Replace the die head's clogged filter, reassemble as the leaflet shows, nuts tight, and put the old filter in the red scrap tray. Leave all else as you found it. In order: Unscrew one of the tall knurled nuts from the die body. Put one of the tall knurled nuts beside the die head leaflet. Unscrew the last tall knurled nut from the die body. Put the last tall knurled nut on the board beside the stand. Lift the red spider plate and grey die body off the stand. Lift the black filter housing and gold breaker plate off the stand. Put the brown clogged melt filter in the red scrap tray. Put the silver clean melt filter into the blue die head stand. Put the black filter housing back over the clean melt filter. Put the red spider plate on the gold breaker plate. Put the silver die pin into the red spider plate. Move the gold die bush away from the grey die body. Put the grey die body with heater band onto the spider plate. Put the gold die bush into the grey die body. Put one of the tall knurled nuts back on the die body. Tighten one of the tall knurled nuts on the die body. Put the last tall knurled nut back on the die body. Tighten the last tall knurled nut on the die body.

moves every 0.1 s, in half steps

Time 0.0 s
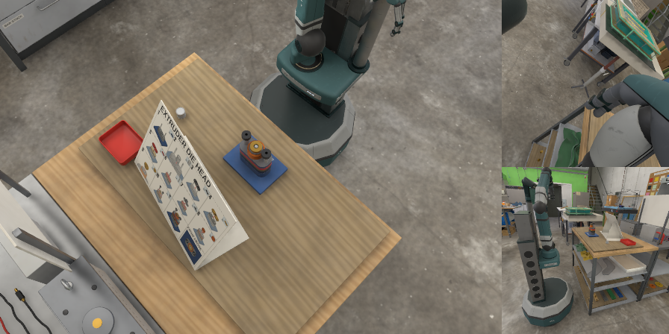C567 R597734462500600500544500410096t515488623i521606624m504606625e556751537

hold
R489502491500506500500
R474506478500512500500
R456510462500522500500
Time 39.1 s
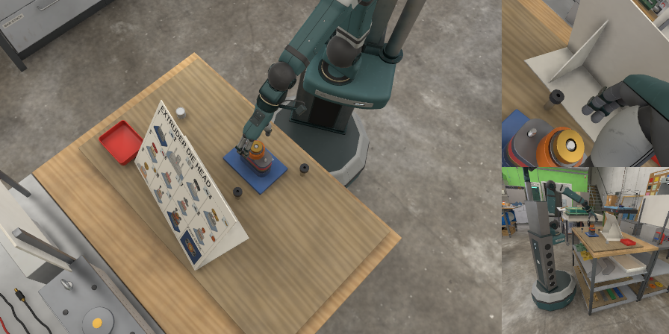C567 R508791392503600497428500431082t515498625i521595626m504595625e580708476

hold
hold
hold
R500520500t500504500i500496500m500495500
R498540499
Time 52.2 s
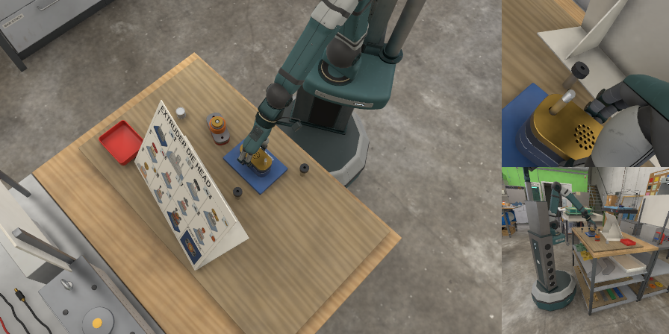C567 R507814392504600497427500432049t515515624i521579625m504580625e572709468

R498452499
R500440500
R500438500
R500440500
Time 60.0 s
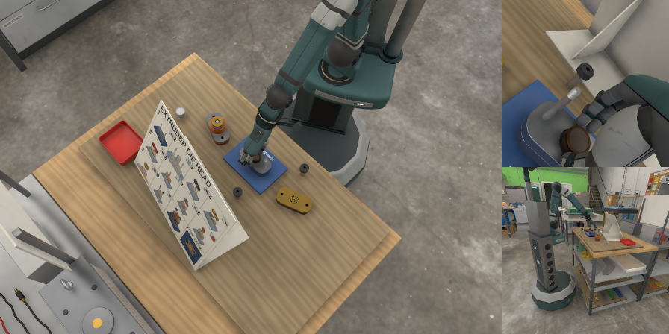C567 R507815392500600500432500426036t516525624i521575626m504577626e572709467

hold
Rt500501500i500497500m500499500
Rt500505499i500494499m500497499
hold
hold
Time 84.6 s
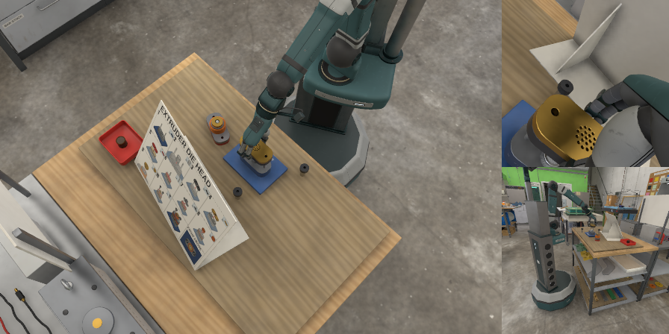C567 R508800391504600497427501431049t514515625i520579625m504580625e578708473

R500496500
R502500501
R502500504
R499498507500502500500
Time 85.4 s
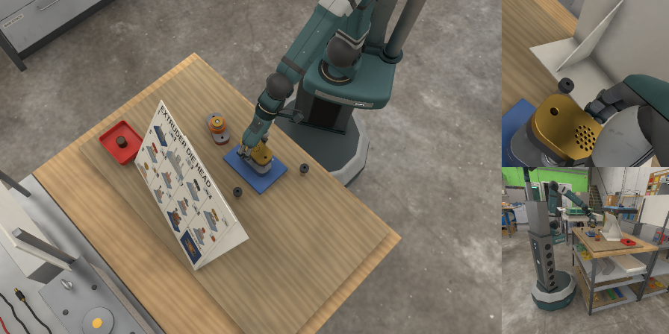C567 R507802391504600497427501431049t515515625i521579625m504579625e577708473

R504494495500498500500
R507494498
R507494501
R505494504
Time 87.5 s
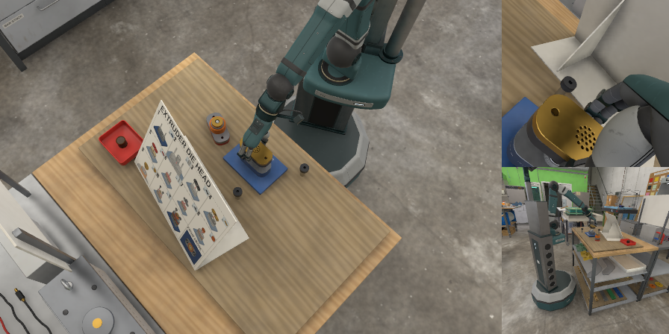C567 R508804391504600497427501431049t514515625i520579625m504580625e576708472

R499504504
R497502503
R498500499
R500496497
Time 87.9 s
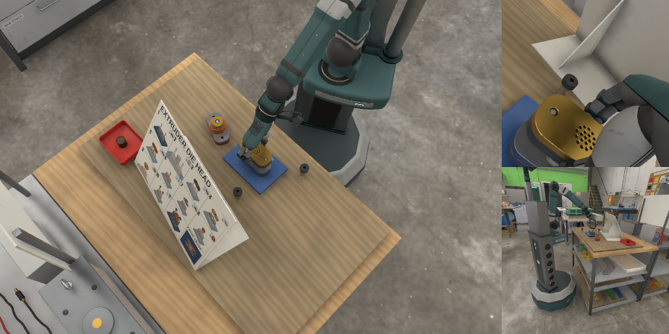C567 R507805391504600497427501431049t515515625i521579625m504580625e576708471

R504496495
R507496498500498500500
R506496502
R505498504500500500500
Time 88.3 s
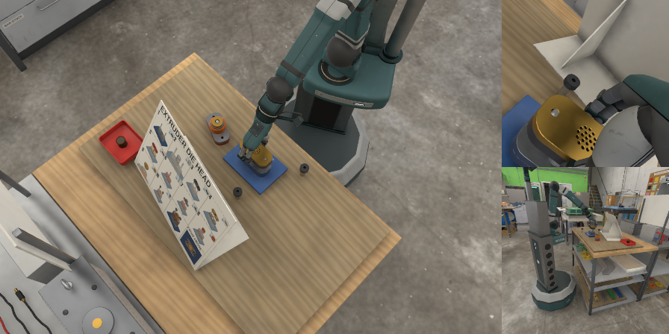C567 R508806391504600497428501431049t514515624i520579625m504580625e576708471

R502500504m500484495
R500504503
R500504503
R502502501
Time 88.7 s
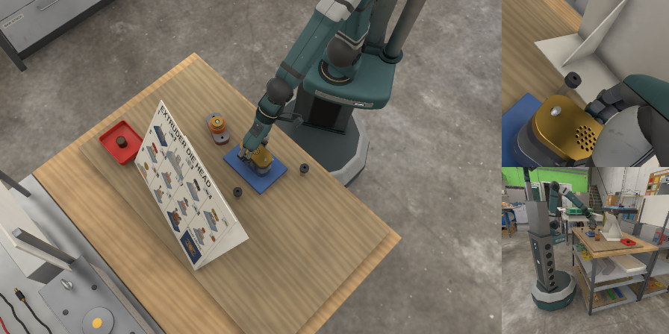C567 R508807391504600497428501431049t514515625i520579625m503580625e575709471

hold
hold
hold
R500502503
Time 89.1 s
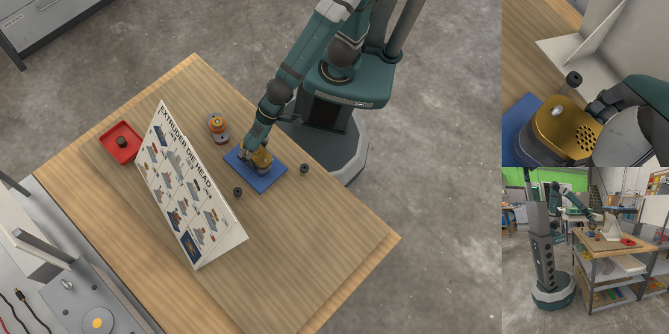C567 R508808391504600497428501431049t514515625i520579625m503580625e575709470

R500510503
R500514503
R502512501
R502510501
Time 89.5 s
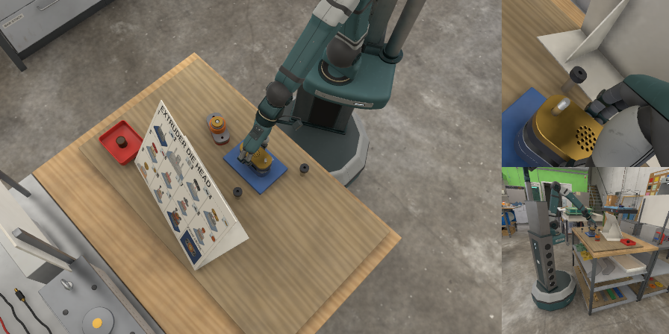C567 R508812391504600497428501431049t514515625i520579625m503580625e573709469

R500510503
R500508503
R500504503
hold
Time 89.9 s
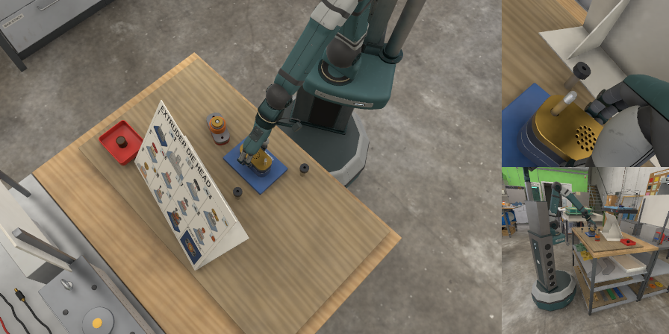C567 R508815391504600497428501431049t514515625i520579625m503580625e572709467

R502496501
R502494501
hold
R500498503t503533491i500477495m501488497
R500500503t501512498i500492499m500496499
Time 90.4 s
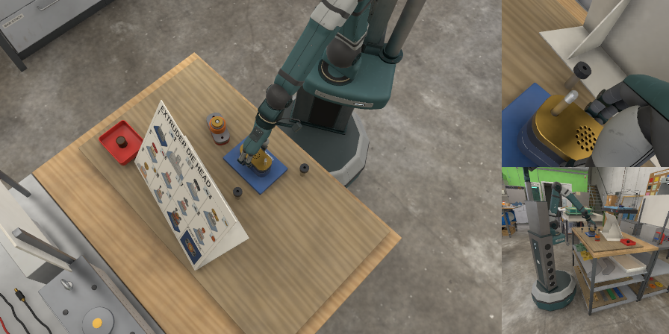C567 R508815391504600497428501431049t514515624i520579625m503580625e572709467

Rt500499500i500501500m500501500
Rt500497500i500503500m500503500
R502498501t500495500i500505500m500505500
R502498501t501483499i500516500m500517500
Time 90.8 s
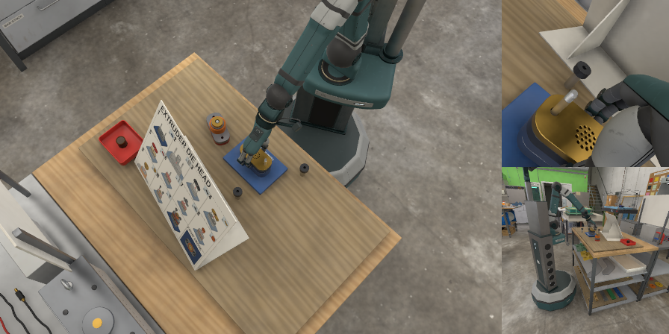C567 R508815391504600497428501431056t514512624i520583625m503583625e572709467

R500494500t501483499i500519499m500518500
R500480500t501489500i500510500m501510500
R496464505500502500500t500498500i501500500m501500500
R473460522500508500500
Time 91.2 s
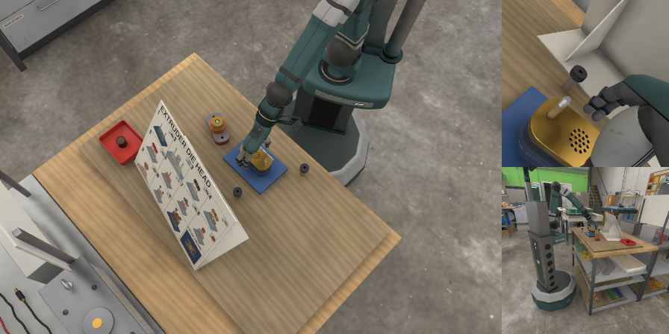C567 R507811392504600497427501431086t515497624i521597625m504597625e574709469

R449468541500516500500
R429480558500522500500
R422490570499526502500
R421496580499528502500
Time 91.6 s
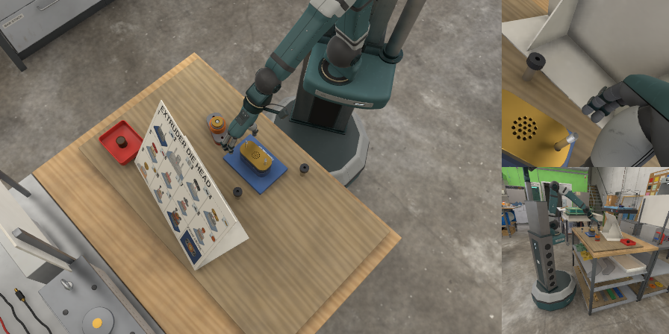C567 R495806402503600496418501443082t515498624i521595626m504595625e574709471

R423500584500528500500
R427506588500526500500
R435510584502524501500
R452518565502518501500
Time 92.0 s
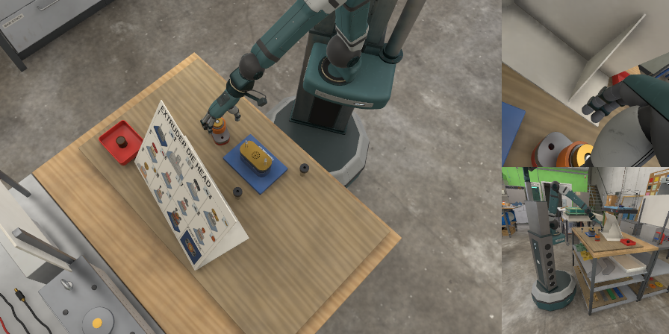C567 R480807419503600495408500460082t515498624i521595626m504595625e570709472

R473522540502510501500
R487516521
hold
hold
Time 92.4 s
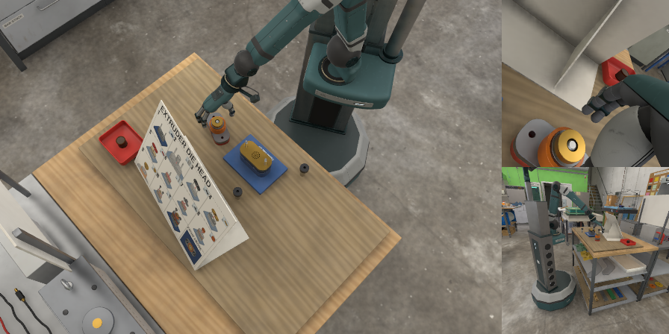C567 R477810424502600495407500464082t515498624i521595626m504595625e568709472

hold
hold
hold
R500520500t500506500i500495500m500495500
R500540500
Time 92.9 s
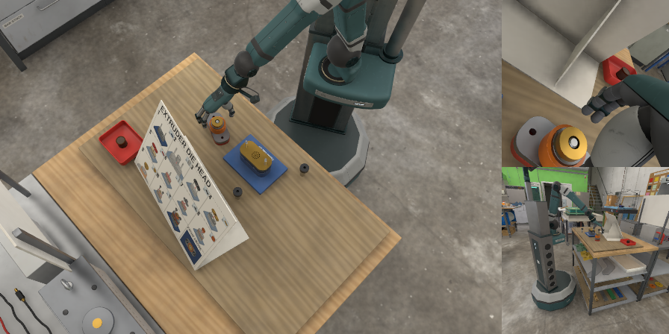C567 R477813424502600495407500464077t515501624i521593626m504593625e567710471

R497560500t500506500m500495500
R497570500t500506500i500496500m500495500
R498564499t500506500i500495500m500495500
R498546499t500505500m500495500
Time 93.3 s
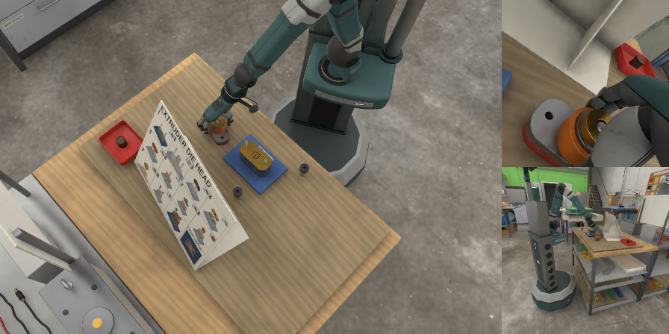C567 R476826424502600495407500464064t515508624i521587625m504587625e559712468

R500524500t500505500i500495500m500495500
Rt500505500i500495500m500495500
Rt500505500i500495500m500495500
R502500501t500504500i500495500m500495500
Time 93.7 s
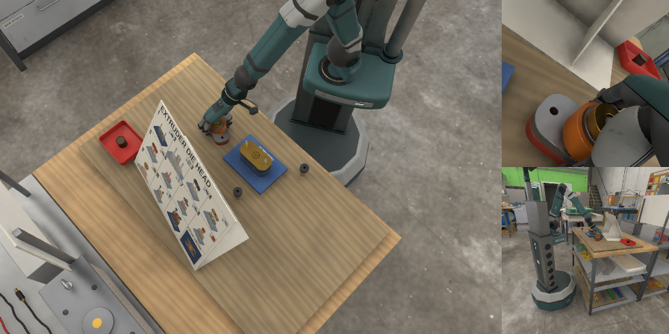C567 R476828424502600495407500464054t515512624i521582625m504582625e557713467

Rt500499500i500495500m500495500
Rt500506500m500498500
Rt501523496i499486498m500493498
Rt503539490i499476495m500488497
Rt504542487i499472493m500485496
Rt504542486i499470492m500483496
Rt504542486
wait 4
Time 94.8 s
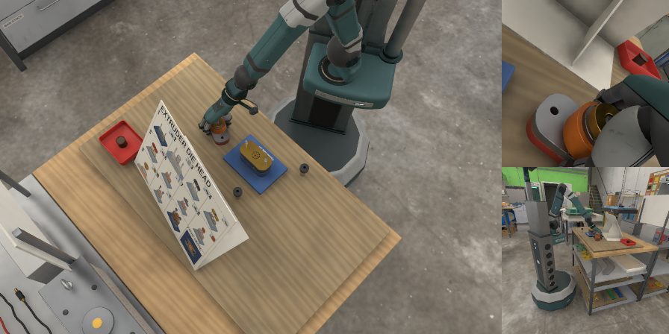C567 R476828424502600495407500464049t515515624i521579625m504580625e557713467

hold
hold
R497502500
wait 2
R500486500
R506466500
R523440498499498502500
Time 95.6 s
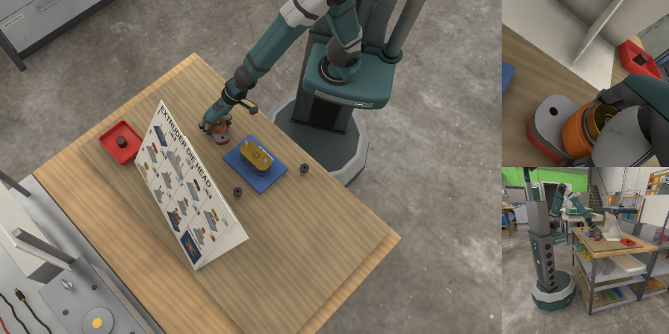C567 R477826424503600496407501464049t515515624i521579625m504580625e558712467

R542418497497494503500
R563404494499492502500
R577408490500488500500
R587414482500484500500
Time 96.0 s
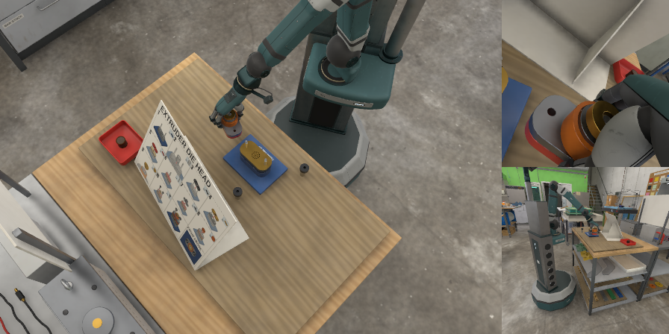C567 R489810423502600495409500458049t515515625i521579625m504580625e577708475

R586424474500482500500
R576428455500478500500
R565432437500476500500
R548450417500476497500t503522490i500482494m500487497
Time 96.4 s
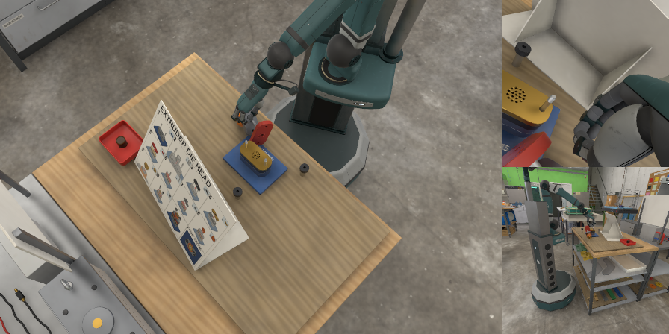C567 R504795415501600495416498445000t517549615i520557620m504565621e590708484

R527480402501476496500t502513495i500486496m500490499
R511500404501480498500t498483509i501508504m500503504
R507506437501488498500t499484509i500505504m500504505
Rt499488507i500504503m500502504
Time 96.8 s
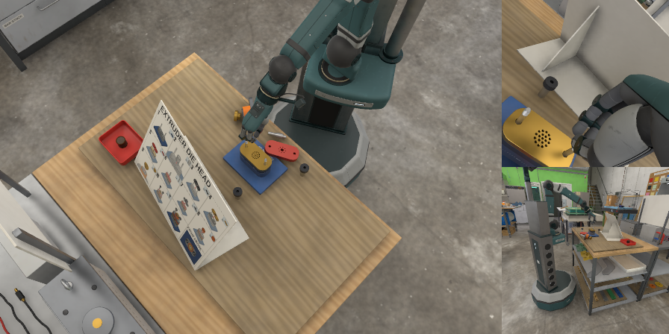C567 R507793398503600497425500434006t516540622i521561624m504562624e583708480

R505502494498500499500t500499502i500499501
R503502497t500504501i500495500m500495500
Rt500504500i500495500m500495500
R500500500t500504500i500495500m500495500
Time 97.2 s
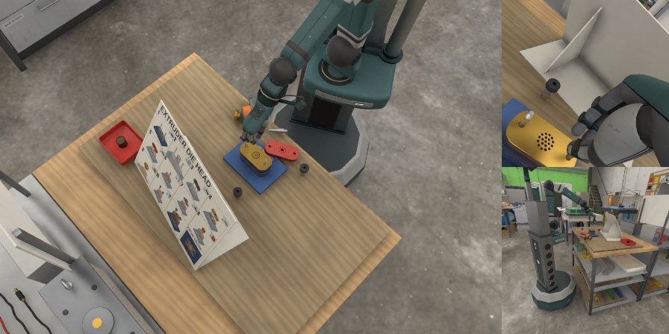C567 R508793397503600496425500434004t515539624i521558625m504558625e583708479

Rt500504500i500495500m500495500
Ri500495500m500494500
Ri500495500
Rt501515494i499491496m500495497
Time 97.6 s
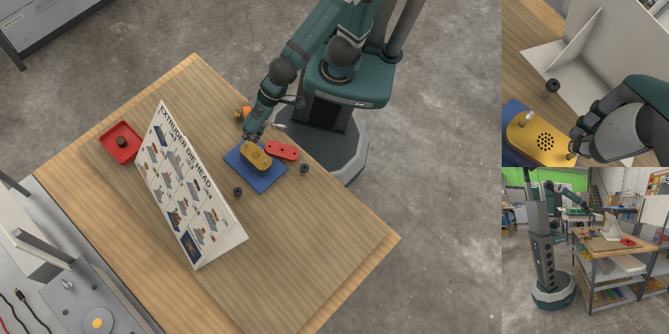C567 R508793397503600496425500434000t515542625i521554626m504551626e583708479

Rt503530485i498481490m501491494
Rt504531485i498481490m501491495
Rt503521491i499486494m500494497
Rt502511495i500492497m499497499
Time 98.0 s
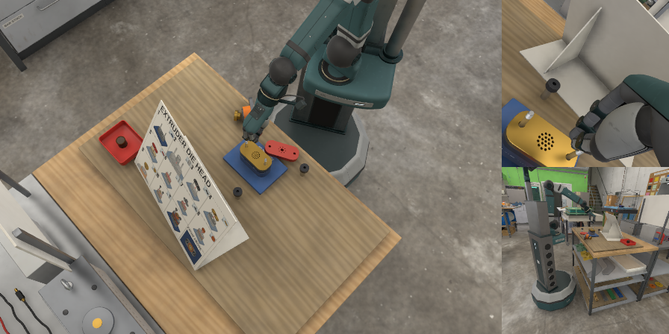C567 R508793397503600496425500434000t515547623i522552625m505550625e583708479

Rt501502498i500497499m499500500
Rt500498500i498500500m499501501
Rt500499499i499500500
hold
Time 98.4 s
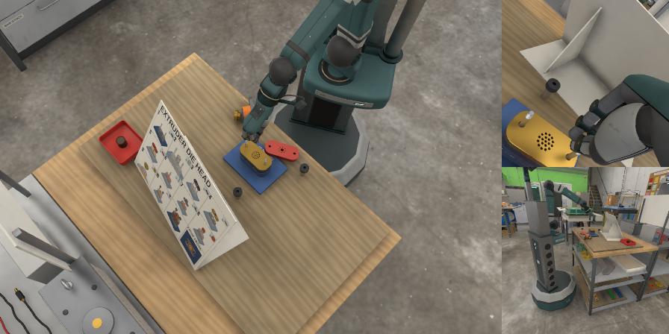C567 R508793397503600496425500434000t514544623i522553626m503551625e583708479

R492500512500502500500t500496501i500504501m500505501
R481502528502508501500t499478503i502520503m499521503
R467502553502514501500t500460502i501536502m500538501
R453504579503520503500t500459500i499536499m501532500
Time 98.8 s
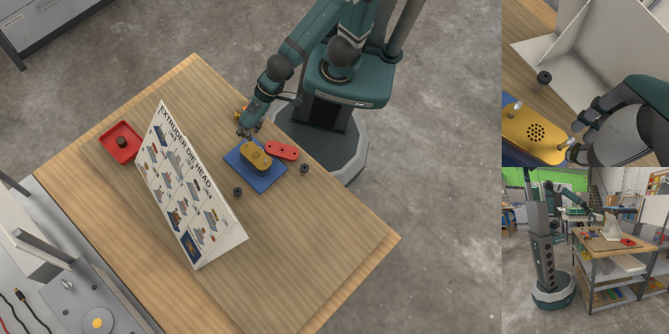C567 R504793403503600496421500438030t514526626i523571629m503570628e584708480

R449506596503522503500i498524497m501520498
R450506604503524503500m501512498
R454504608504524501500t501496499m500507499
R461504609504524501500
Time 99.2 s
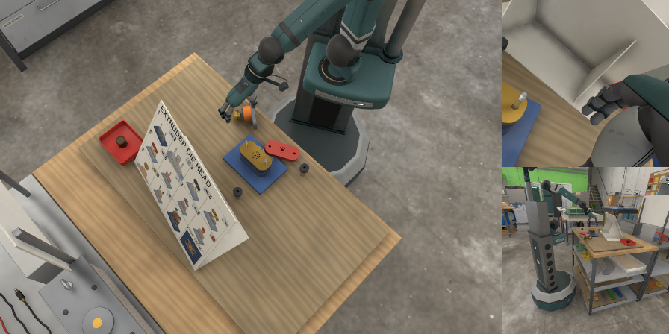C567 R495794423501600498412500453080t514499624i522595626m504593626e588708482

R470504596504522501500t501501500i500499500
R479504574503516503500
R486502546503508503500
R493502523
